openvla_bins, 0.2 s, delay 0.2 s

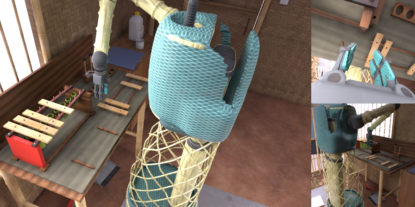R -322 -60 1418, -11 76 64, 33 -58 75, 50. Base. Camera 1084, 10 -76 -64

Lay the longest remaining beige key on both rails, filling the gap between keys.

138 142 157 129 128 128 113 128 128 128
